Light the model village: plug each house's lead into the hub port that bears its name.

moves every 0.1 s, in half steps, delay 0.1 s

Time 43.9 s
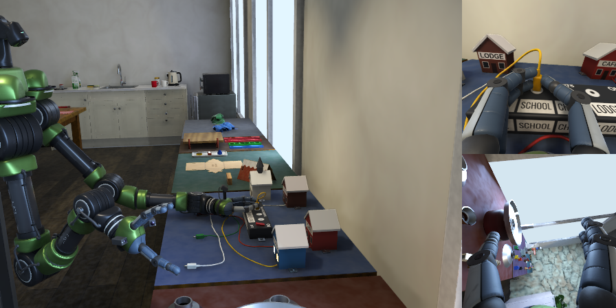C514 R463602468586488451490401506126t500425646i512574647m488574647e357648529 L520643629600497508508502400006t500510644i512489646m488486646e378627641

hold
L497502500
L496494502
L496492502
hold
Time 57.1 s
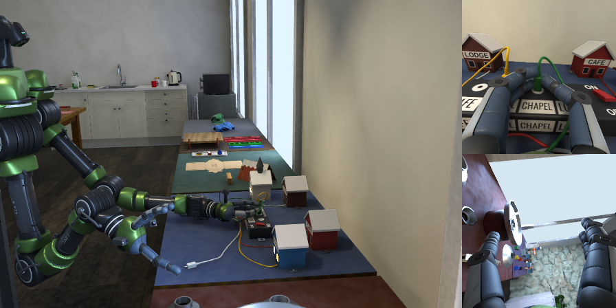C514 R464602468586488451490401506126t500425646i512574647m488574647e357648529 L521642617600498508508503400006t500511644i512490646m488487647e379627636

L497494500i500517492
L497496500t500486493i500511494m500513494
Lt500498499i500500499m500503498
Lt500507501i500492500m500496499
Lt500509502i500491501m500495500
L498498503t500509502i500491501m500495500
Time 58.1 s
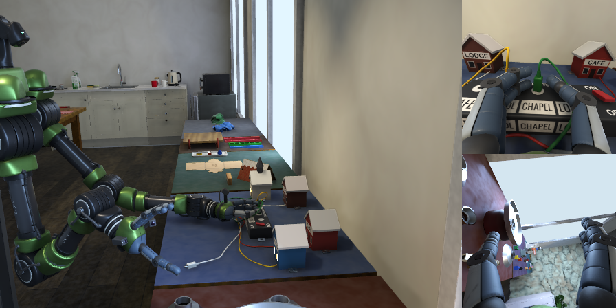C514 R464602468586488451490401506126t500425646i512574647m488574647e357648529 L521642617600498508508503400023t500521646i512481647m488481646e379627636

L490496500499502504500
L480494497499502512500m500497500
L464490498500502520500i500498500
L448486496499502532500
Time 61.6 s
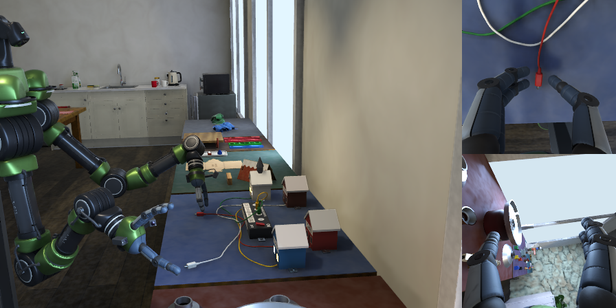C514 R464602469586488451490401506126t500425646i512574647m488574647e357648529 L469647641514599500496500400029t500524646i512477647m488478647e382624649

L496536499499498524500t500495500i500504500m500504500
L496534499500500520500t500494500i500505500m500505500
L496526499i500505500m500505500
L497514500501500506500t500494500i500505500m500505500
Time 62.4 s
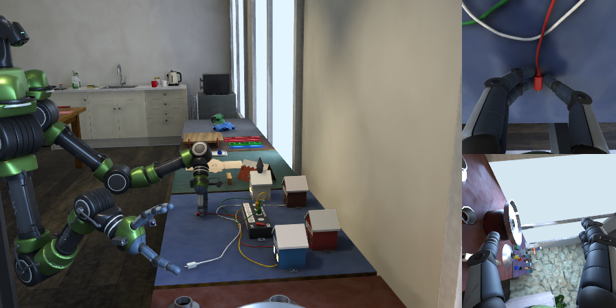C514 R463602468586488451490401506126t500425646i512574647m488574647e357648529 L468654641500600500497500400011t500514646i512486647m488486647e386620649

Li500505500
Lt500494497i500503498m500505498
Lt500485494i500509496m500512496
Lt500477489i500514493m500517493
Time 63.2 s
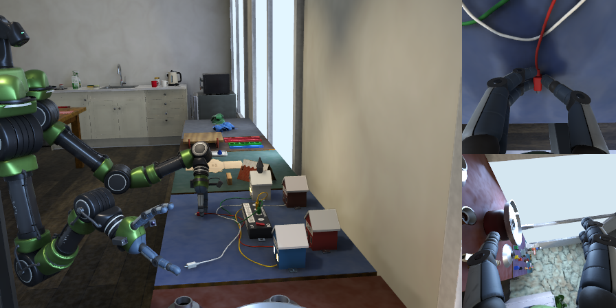C514 R464602468586488451490401506126t500425646i512574647m488574647e357648529 L468654641500600500497500400006t500511645i512489646m488487647e386620649

L497494500499500494500
L500486500501500488500
L504470501501500476500
L508456499503500467500
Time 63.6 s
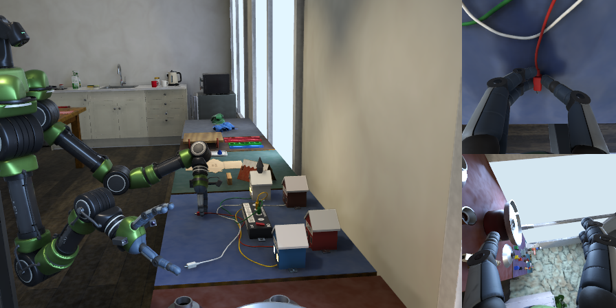C514 R464602469586488451490401506126t500425646i512574647m488574647e357648529 L468653641503600500497500400006t500511645i512489646m488486647e385621649

L513450500503500457500
L518448499502500454500
L527452498502498451500
L534456498503498450500
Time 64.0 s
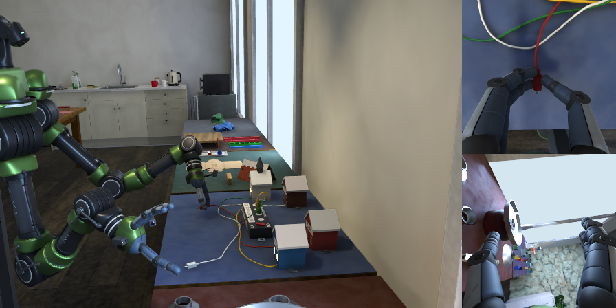C514 R463602468586488451490401506126t500425646i512574647m488574647e357648529 L472645641526597502498502400006t500511645i512489646m488486647e380626648

L540464497505498451500
L545468497505500451500
L550474497503500450500
L554478498503500450500
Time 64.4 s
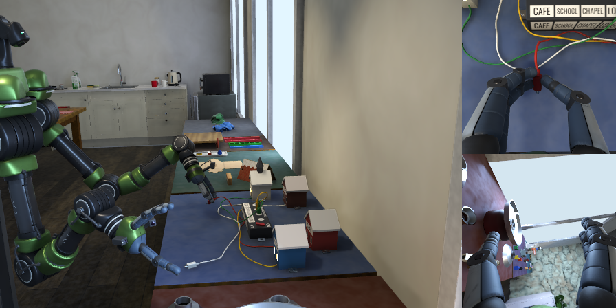C514 R464602469586488451490401506126t500425646i512574647m488574647e357648529 L479639640551586504499505400006t500511645i512489646m488486647e375630647

L557484498503500450500
L558488499503500450500
L558494499504498448500
L559496502504498448500
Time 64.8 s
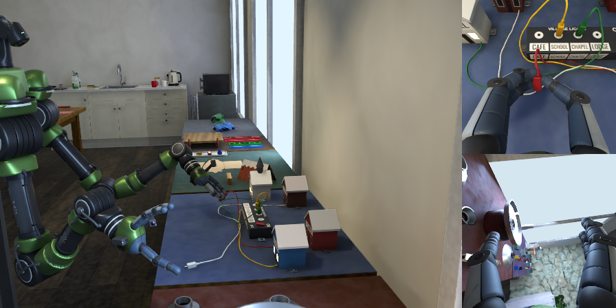C514 R464602469586488451490401506126t500425646i512574647m488574647e357648529 L489636640573569505501506400006t500510645i512489646m488486647e371632646

L559498502504498448500
L560500503503500450500
L561504506503500450500
L561506506503500450500
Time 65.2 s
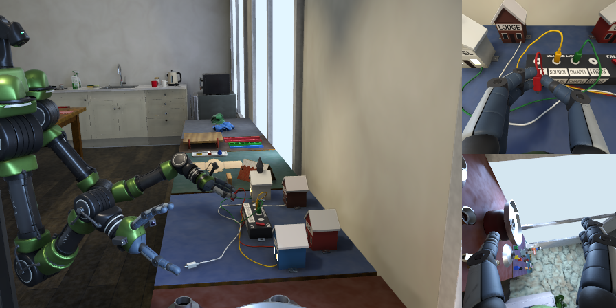C514 R464602468586488451490401506126t500425646i512574647m488574647e357648529 L500636640589545506503508400006t500510645i512489646m488486647e368635646

L562508507503498450500
L562508507503498450500
L560508507505498451500
L557508508504498455500
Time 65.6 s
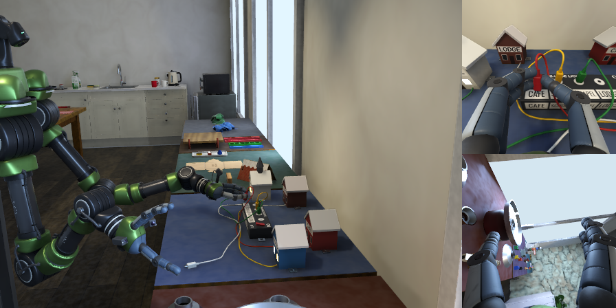C514 R464602469586488451490401506126t500425646i512574647m488574647e357648529 L511637641598519507505508400006t500510645i512489646m488486647e369634646

L542506507502498464500
L530504507502498474500
hold
hold
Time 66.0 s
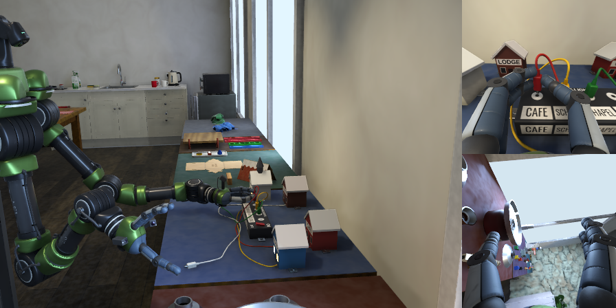C514 R464602469586488451490401506126t500425646i512574647m488574647e357648529 L518638642600500508508508401006t500510645i512489646m488486647e375630646

hold
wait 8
L499502502
L500506500
L500512500
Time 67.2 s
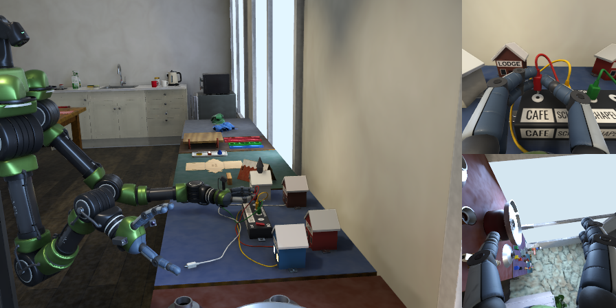C514 R464602468586488451490401506126t500425646i512574647m488574647e357648529 L519638642600498508508508401006t500510645i512489646m488486647e376629646

L498516499
L497518500
L497520500
L499520502
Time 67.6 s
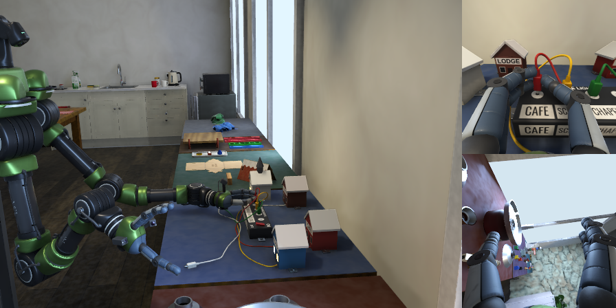C514 R464602469586488451490401506126t500425646i512574647m488574647e357648529 L519640642600498508508508401006t500510645i512489646m488486647e376629646

L499524502
L499524502500500500500
L497524500
hold
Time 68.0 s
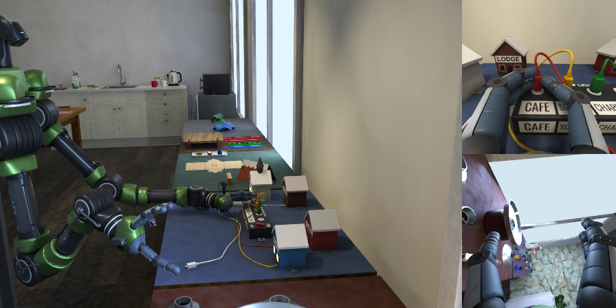C514 R463602468586488451490401506126t500425646i512574647m488574647e357648529 L519642642600497508508508401006t500510644i512489646m488486647e377628646

hold
L499516502
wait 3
L499504502
L499494502
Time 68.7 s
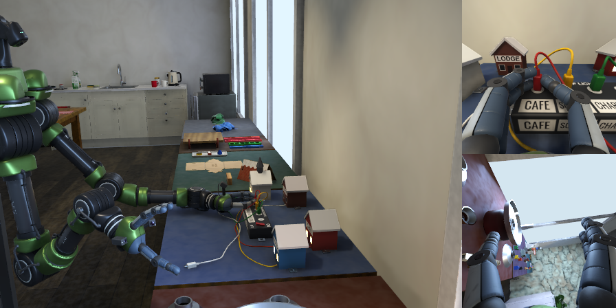C514 R463602468586488451490401506126t500425646i512574647m488574647e357648529 L519643642600497508508508401006t500510644i512489646m488486647e377628647

L499492502
hold
hold
hold
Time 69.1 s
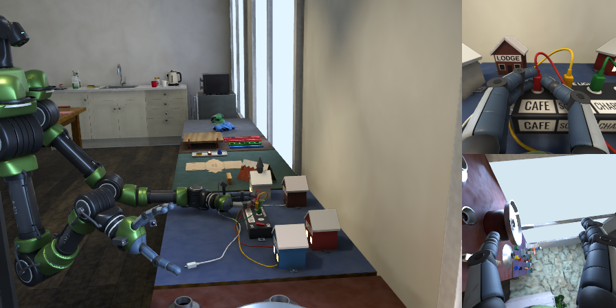C514 R464602469586488451490401506126t500425646i512574647m488574647e357648529 L519642642600498508508508401006t500510644i512489646m488486647e377629646

hold
Lt500479489
L500498500t500486493i500511495m500514494
Lt500499498i500501498m500503497
Lt500508501i500494500m500496499
Lt500509501i500493500m500495499
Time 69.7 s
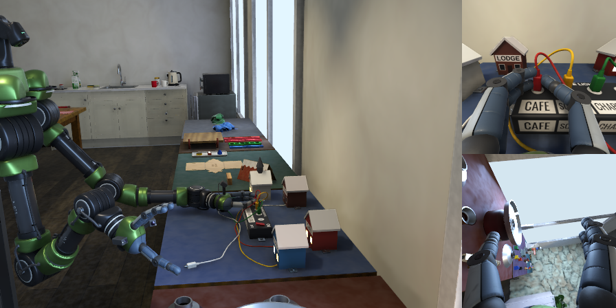C514 R464602469586488451490401506126t500425646i512574647m488574647e357648529 L519642642600498508508508401008t500512644i512488646m488486646e377628646

L497498500t500510502i500492501m500495501
Lt500505501i500496501m500497501
Lt500501500
Lm500501500
L494498501t500503500i500497500m500497500
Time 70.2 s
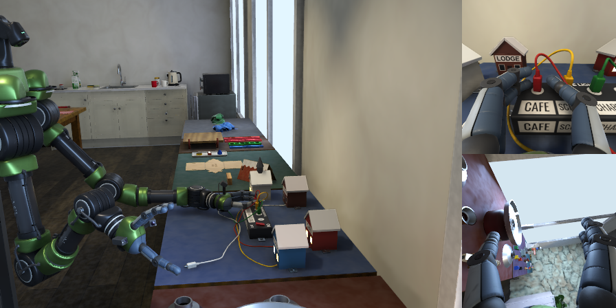C514 R464602469586488451490401506126t500425646i512574647m488574647e357648529 L519642642600498508508508401022t500520645i512481647m488481647e377628646

L490498500499500502500
L481494498499500504500
L467492497497498508500
L445488493495496516500
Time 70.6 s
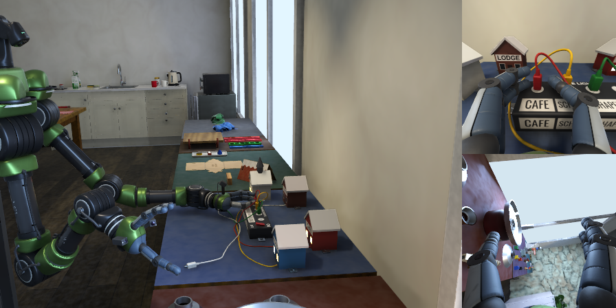C514 R464602469586488451490401506126t500425646i512574647m488574647e357648529 L517642641600499508508508401028t500523646i512478647m488478647e375629646

L417482490491494526500
L396476482489492534500
L387474467488490539500
L393476446487488543500
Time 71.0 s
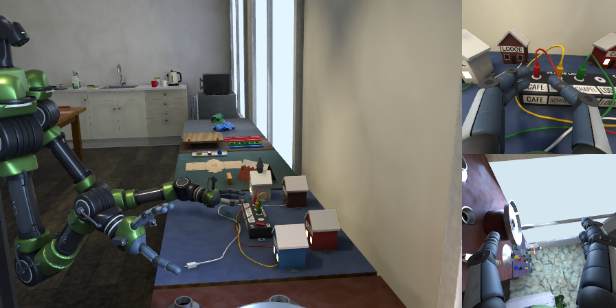C514 R464602468586488451490401506126t500425646i512574647m488574647e357648529 L505640639598514510510505401029t500524646i512478647m488478647e364637645

L407480427486488545500
L426486409486488545500
L444492392486488545500
L456496379486488542500
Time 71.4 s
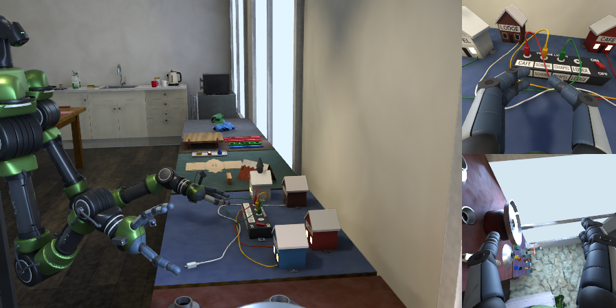C514 R463602468586488451490401506126t500425646i512574647m488574647e357648529 L490638627591539514515501401029t500524646i512478647m488478647e354641640

L464496372486488542500
L467498367486490542500
L470496367486490542500
L470498367487490543500
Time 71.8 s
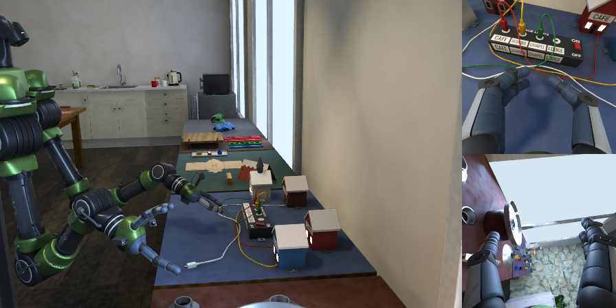C514 R464602468586488451490401506126t500425646i512574647m488574647e357648529 L484638606579560516521498402029t500524646i512478647m488478647e358639633

L470498367489490542500
L470498367489490542500
L470498367487490540500
L470498367486490542500
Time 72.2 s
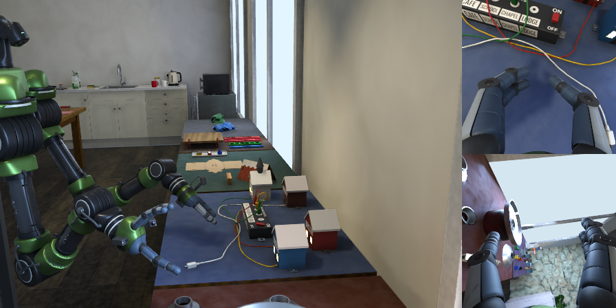C514 R464602468586488451490401506126t500425646i512574647m488574647e357648529 L480639585562577515527498404029t500524646i512478647m488478647e366634623

L470498367486490542500
L470502367486492542500
L472508368486492542500
L473516374487492540500
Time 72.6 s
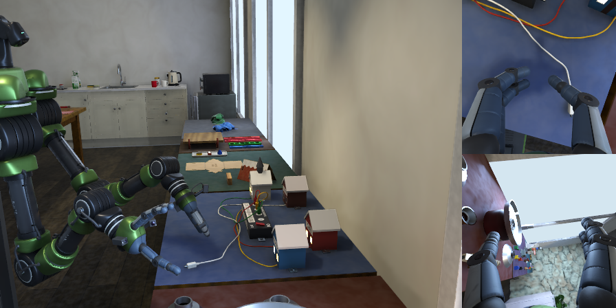C514 R464602468586488451490401506126t500425646i512574647m488574647e357648529 L475639563541590512533498406029t500524646i512478647m488478647e375624612

L475526381487490540500
L477530397489492534500
L482528424491494526500
L488520453494496518500
